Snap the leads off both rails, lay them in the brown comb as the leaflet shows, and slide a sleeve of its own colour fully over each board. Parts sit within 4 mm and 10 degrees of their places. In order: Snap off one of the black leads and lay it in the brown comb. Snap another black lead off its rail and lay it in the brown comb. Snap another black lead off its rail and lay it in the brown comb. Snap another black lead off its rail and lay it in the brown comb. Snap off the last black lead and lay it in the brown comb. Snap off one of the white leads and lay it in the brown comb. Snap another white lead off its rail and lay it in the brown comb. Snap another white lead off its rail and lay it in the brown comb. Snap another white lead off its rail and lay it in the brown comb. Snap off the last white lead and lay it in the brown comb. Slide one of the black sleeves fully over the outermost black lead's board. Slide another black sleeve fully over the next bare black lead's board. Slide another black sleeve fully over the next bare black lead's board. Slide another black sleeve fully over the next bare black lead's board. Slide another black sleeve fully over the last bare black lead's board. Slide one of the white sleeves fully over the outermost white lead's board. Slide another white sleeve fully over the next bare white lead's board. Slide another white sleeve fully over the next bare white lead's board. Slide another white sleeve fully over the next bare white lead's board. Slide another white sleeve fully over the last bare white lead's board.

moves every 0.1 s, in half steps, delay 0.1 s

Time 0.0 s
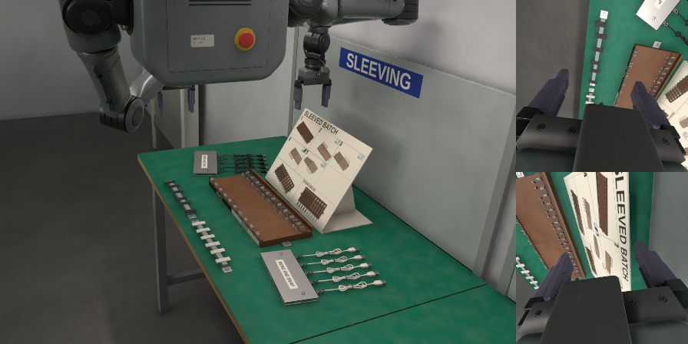C524 R553625669500600500591500542094e602536621 L440630654500600500591500542094e418603573

hold
B500500498
B500501493
B500502485
B501503478
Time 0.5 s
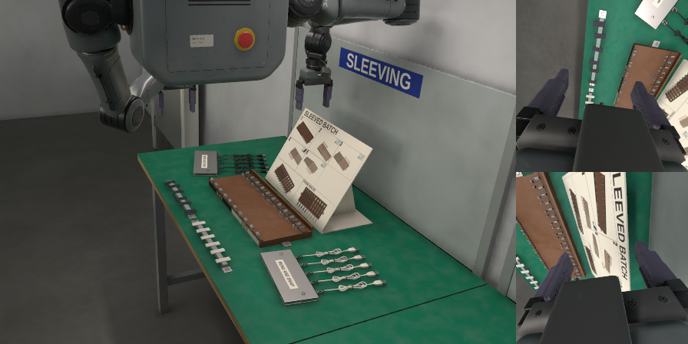C524 R555625668500600500592500540094e604536618 L442630655500600500592500540094e418603574

B501504471
B501505464
B501506457
B501507451
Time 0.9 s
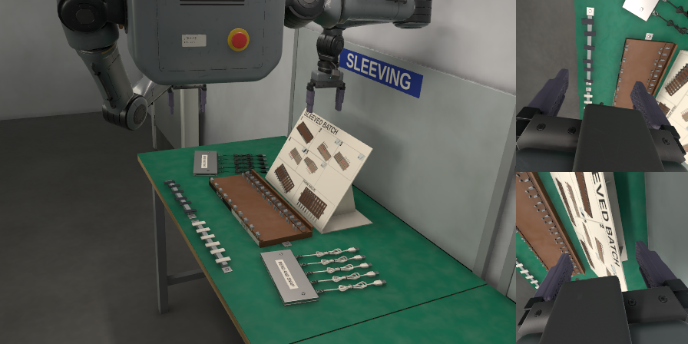C524 R566625658500600500595500530094e609536603 L453630658500600500595500530094e420603580

B501508446
B501508441
B501509435
B502509431
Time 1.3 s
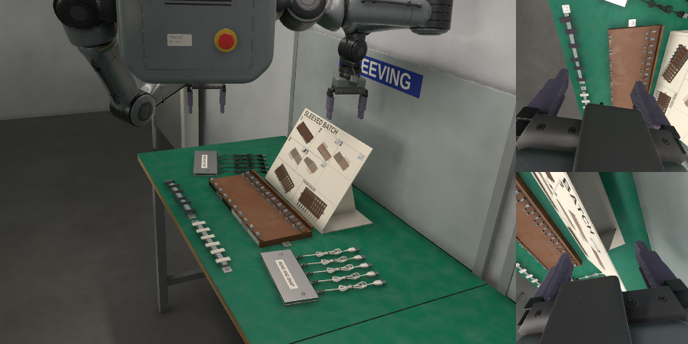C524 R582625639500600500599500512094e614536577 L470630659500600500599500512094e424603588

B502510428
B502510425
B502511422
B502511420
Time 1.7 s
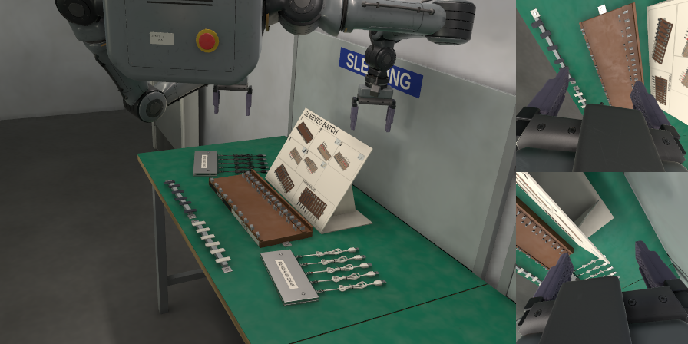C524 R596625611500600500599500488094e613536543 L493630657500600500599500488094e431603599

B502511420
B503511419
B503511419
B502511420
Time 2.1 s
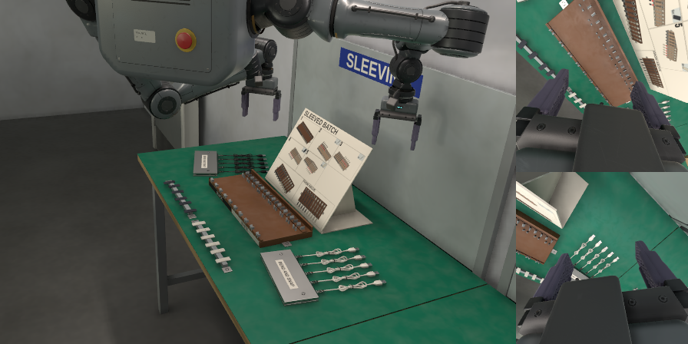C524 R604625578500600500593500464094e603536508 L515630648500600500593500464094e441603608

B502511421
B502510423
B502510426
B502510430
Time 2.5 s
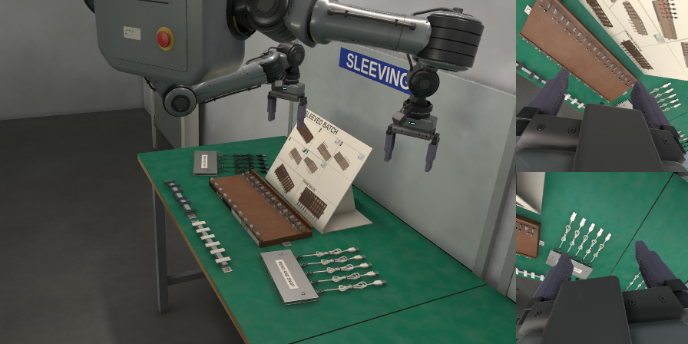C524 R603625545500600500582500442094e586536478 L534630635500600500582500442094e452603613

B501509433
B501508438
B502508443
B502507448
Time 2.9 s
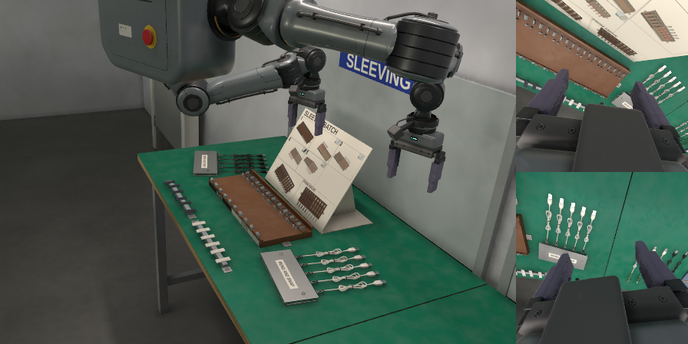C524 R597625520500600500569500428094e567536457 L547630621500600500569500428094e462603616

B501506454
B500505461
B500505467
B501504474
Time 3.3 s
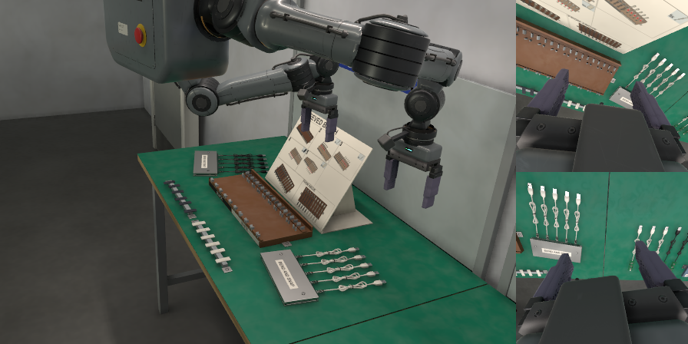C524 R591625504500600500559500419094e553536446 L553630611500600500559500419094e469603616

B501503481
B500501489
B500500496
hold
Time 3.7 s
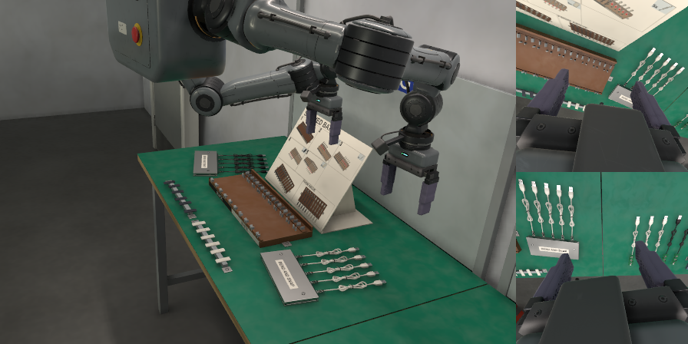C524 R588625499500600500556500417094e548536442 L555630608500600500556500417094e471603616

hold
hold
hold
hold
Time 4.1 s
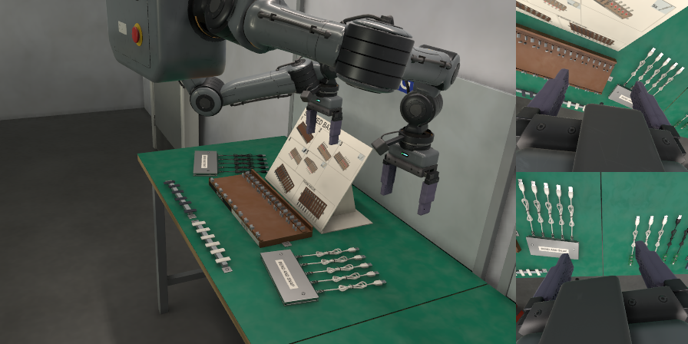C524 R588625499500600500556500417094e549536443 L555630608500600500556500417094e471603616

hold
R497508499500502500500
R492526496500506500500
R484550497500512500500e487538494
R472574499502516499500e478564493
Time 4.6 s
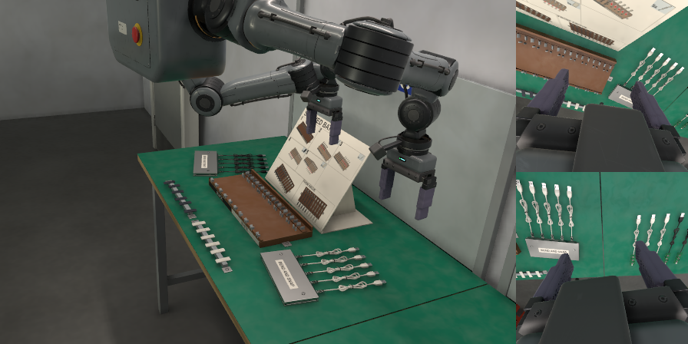C524 R587631499500600500552500415094e547539442 L556630608500600500556500417094e471603616

R461594509502518499500e475576496
R448606516500520500500e476582504
R439608532499520498500e477586512
R428606544500518500500e477586519
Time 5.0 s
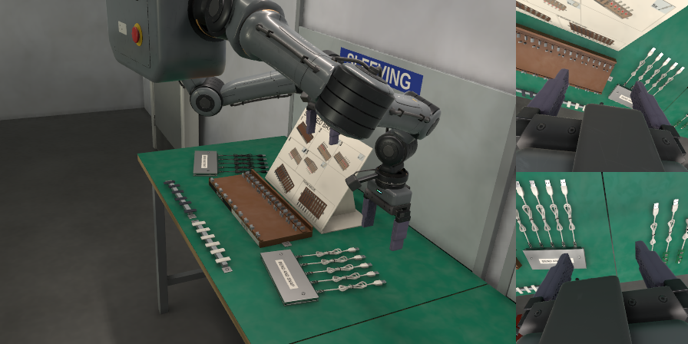C524 R575654502500600500539500408094e542558443 L555630608500600500556500417094e471603616

R427596553500516500500e479580526
R430580556500512500500e483570529
R439560551500508500500e486556528
R454540539e490540520
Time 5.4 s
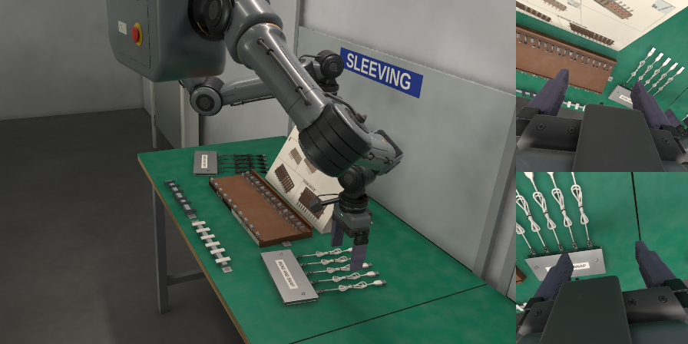C524 R560672514499600500530500405094e538574449 L555630608500600500556500417094e471603616

R474522524499502498500e496524512
R491508510
hold
hold
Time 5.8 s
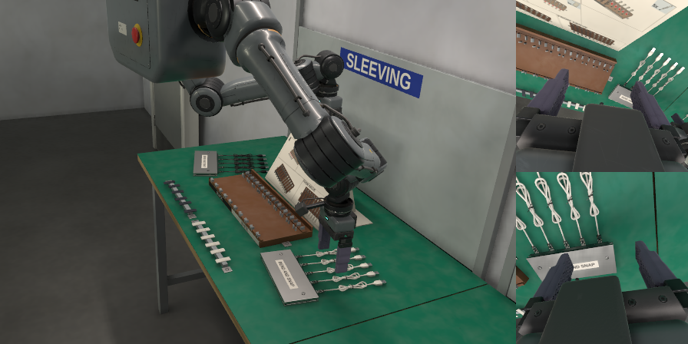C524 R556675517500600500529500404094e537577451 L555630608500600500556500417094e471604617

hold
R499500498501500502460 L491512511500502500460
R500500500500500500460 L482526527500504500460
R500500500500500500460 L469542546500504500460
L462556562500506500500e446526504
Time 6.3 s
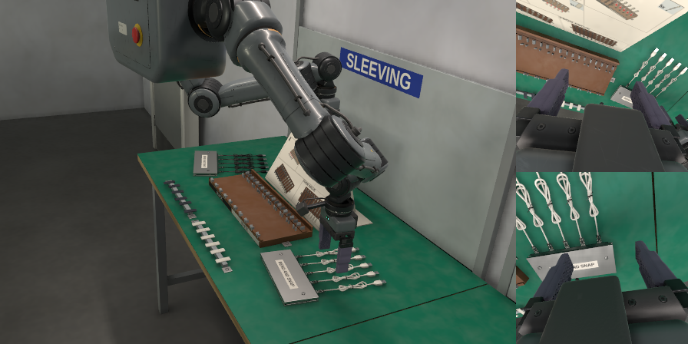C524 R556675517500600500529500404094e537577451 L553634612500600500554500416094e466606618

R500500500500500500460 L456566570500508500500
R498500501500500500460 L456566568500508500460
R498500501500500500469 L454564571502508499464
R500500500 L456564570502508499500
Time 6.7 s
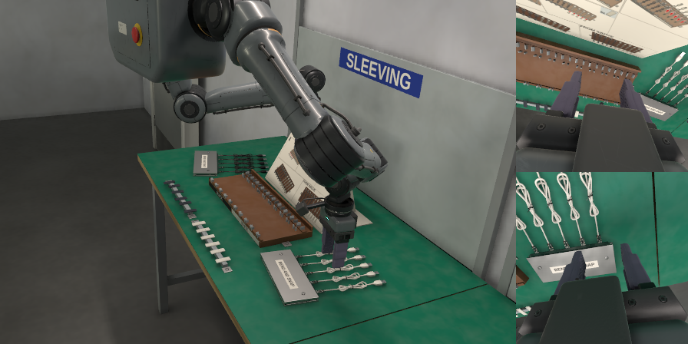C524 R556675517500600500529500404040e537577451 L543648627500600500549500413044e454612619

L454566571500508500500
L454564571500506500500
L453558573500506500500
L451550578500508500500
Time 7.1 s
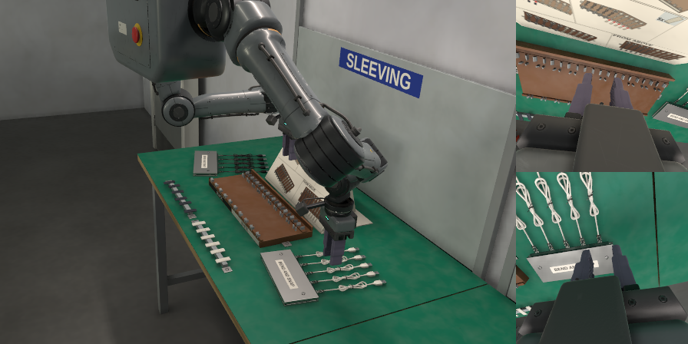C524 R556675517500600500529500404031e537577451 L533662643500600500545500411030e445614618

L449540581502508499500
L446532582502510499500
L445522587500510500500
L444514589500510500500
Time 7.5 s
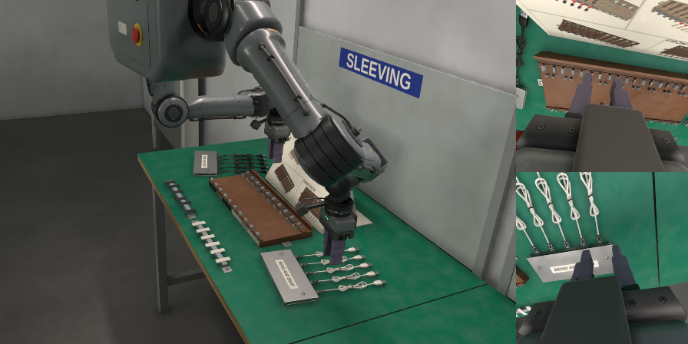C524 R556675517500600500529500404031e537577451 L521671661500600500538500407030e441615619

L444506589502510499500
L443504587503510501500
L443504587501510502500
L444504589500510500500
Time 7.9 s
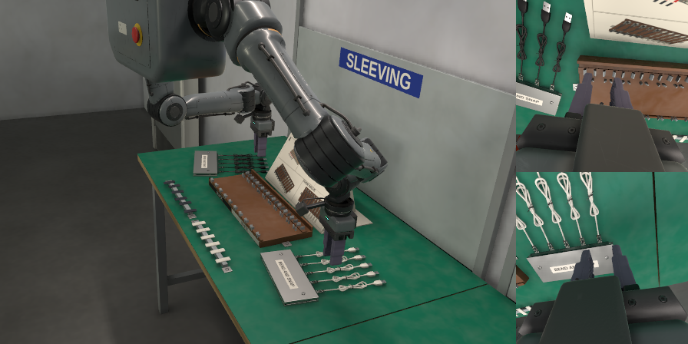C524 R556675517500600500529500404031e537577451 L508672681500600500530500405030e439615623

L444504589500510500500
L444504589500510500500
L444502589502510499500
L444502589502510499500
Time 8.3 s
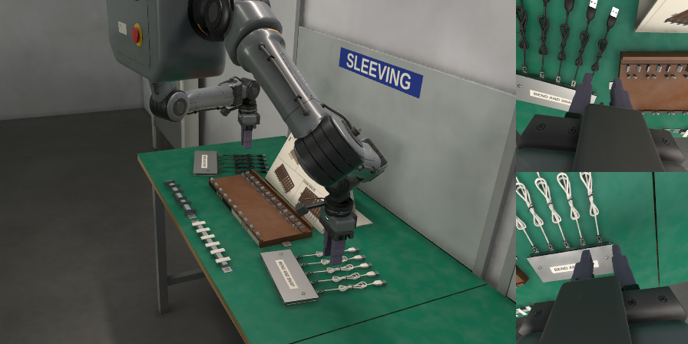C524 R556675517500600500529500404031e537577451 L495673701500600499523499403030e440613630

L444504589501510502500
L444504589501508502500
L444502589502508499500
L446502582502510499500
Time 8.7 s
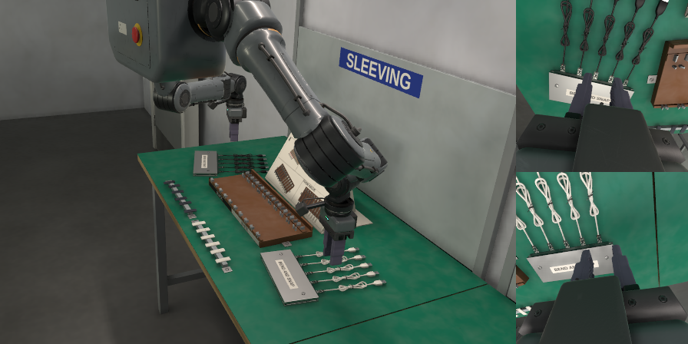C524 R556675517500600500529500404031e537577451 L482674721500600500516500401030e440609643

L458502563500508500500
L474502543500504500500
L490500520
L497500503
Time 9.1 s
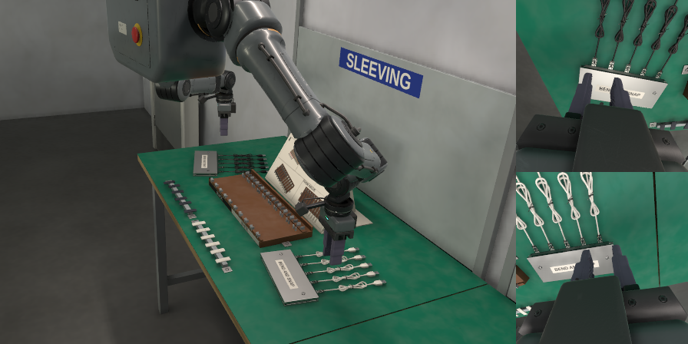C524 R556675517500600500529500404031e537577451 L474675733500600500511500401030e440605652

hold
hold
R500502500
R500510500e500510500 L500510500e499508503
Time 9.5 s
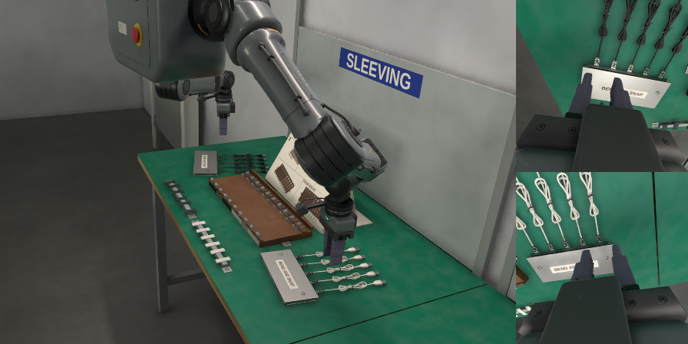C524 R556675517500600500529500404031e537577451 L474675733500600500511500401030e439605651

R500526500e500526500 L500528500e499526503
R500540500e500538500 L498540501e501538502
R500546500e498542501 L500544500e501540502
R500542500e498540501 L501542502e501538502
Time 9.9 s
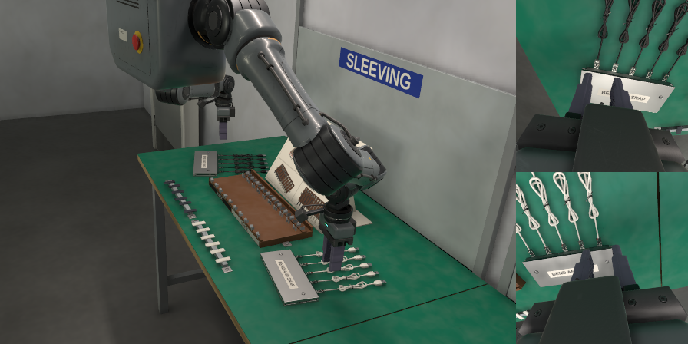C524 R556682517500600500529500404031e537585451 L474682733500600500511500401030e439612652

R500532500e501534497 L501530502e501540497
R500514500e503518497 L500514500e499526498
hold
hold
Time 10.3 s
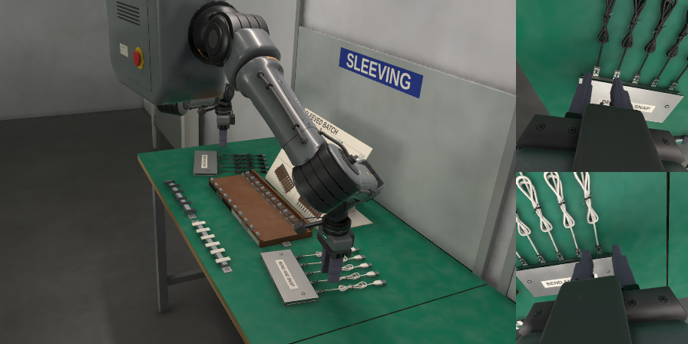C524 R556687517500600500529500404031e537589451 L474687733500600500511500401030e439617652

hold
hold
R500502500
R500510500e498510501 L500508500e500508500
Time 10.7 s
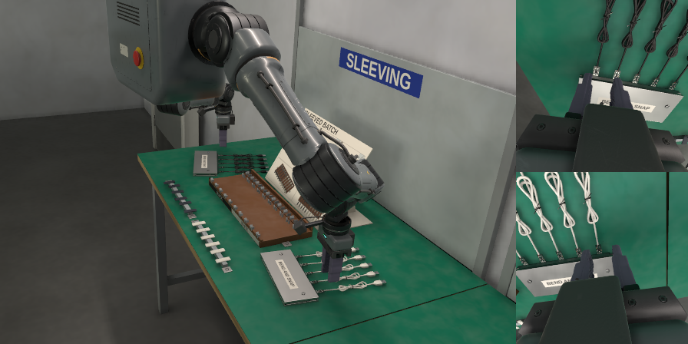C524 R556687517500600500529500404031e537589451 L474687733500600500511500401030e439617652

R500524500e500524500 L500524500e500524500
R500534500e499534498 L500536500e502536499
R500532500e499534498 L500534500e502536499
R500520500e500522500 L502520499e500524500
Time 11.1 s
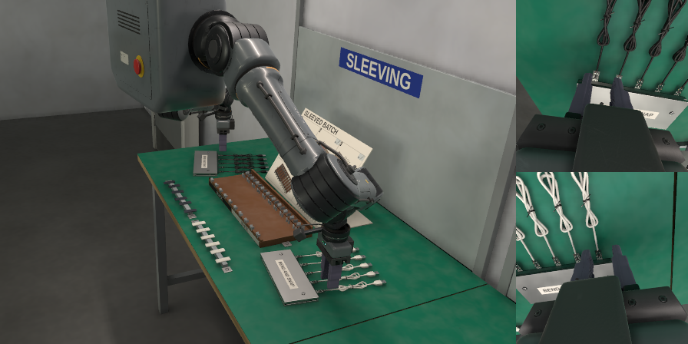C524 R556694517500600500529500404031e537596451 L474694733500600500511500401030e439624652

L500506500
hold
hold
R500502500
hold
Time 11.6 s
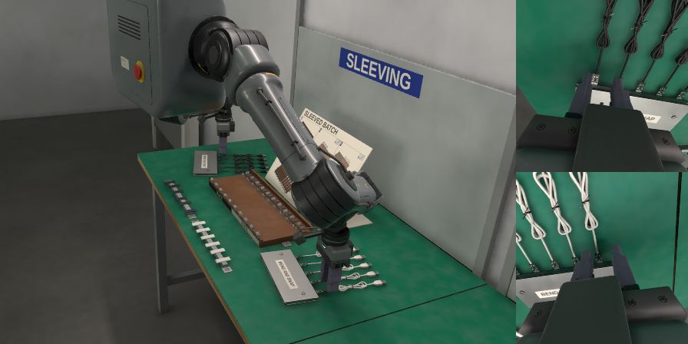C524 R556695517500600500529500404031e537597451 L474695733500600500511500401030e439625652

L507502502
L522504507
L542506513500502500500
L563512517
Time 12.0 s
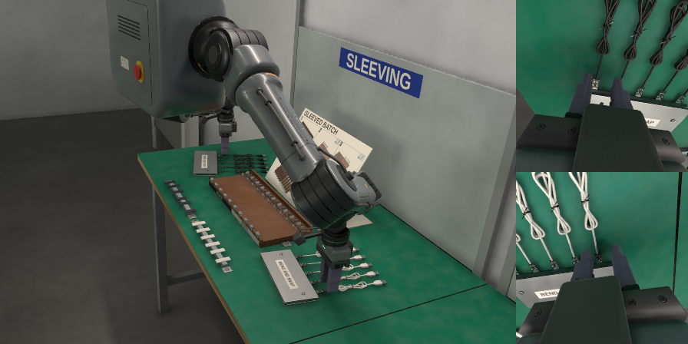C524 R556695517500600500529500404031e537597451 L479695735500600500510500401030e442622655

L558520514500502500500
L530526509
L507526502
hold
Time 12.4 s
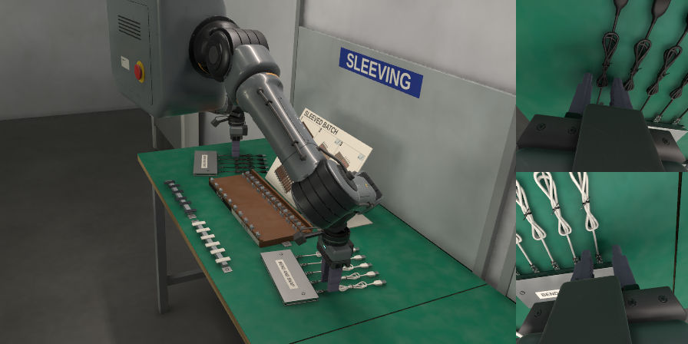C524 R556695517500600500529500404031e537597451 L487701737500600500509500400030e447616661

L500502500
hold
L500500500500500500470
hold
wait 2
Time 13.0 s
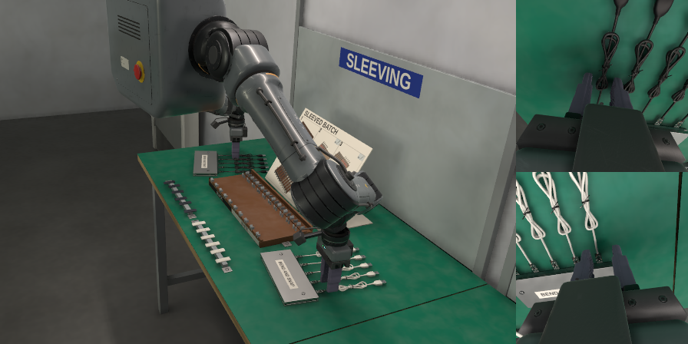C524 R556695517500600500529500404031e537597451 L487701737500600500509500400030e447616661

hold
hold
hold
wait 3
L500492500
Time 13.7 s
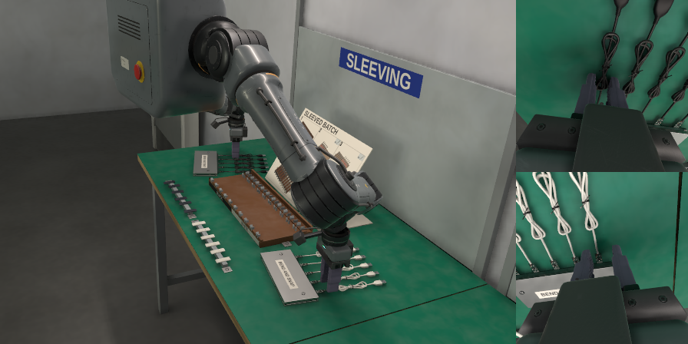C524 R556695517500600500529500404031e537597451 L487701737500600500509500400020e447616661

L502482499501500497500
L504474501501500485500
L502474499501500472500
L498478501503500472500
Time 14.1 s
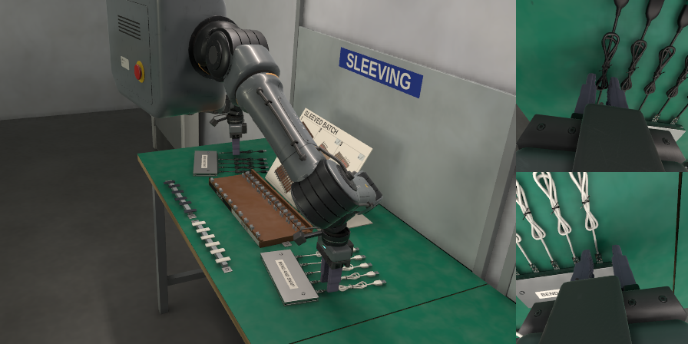C524 R557695517500600500529500404031e537597451 L487696737511599501509500400020e446620656

L497484499502500476500
hold
L500498500
L501498502
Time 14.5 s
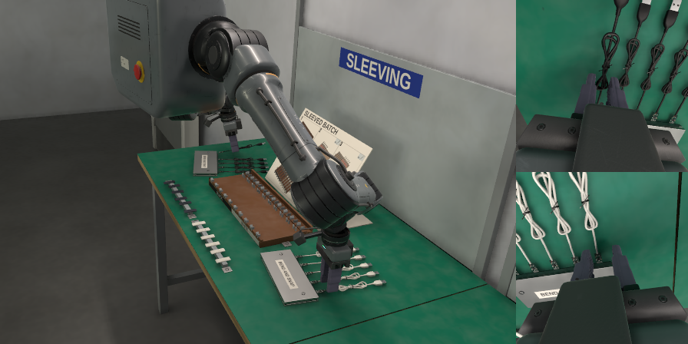C524 R556695517500600500529500404031e537597451 L487694737522598502509500400020e446623653

hold
hold
hold
L499488484499494503500
L495476466498488505500
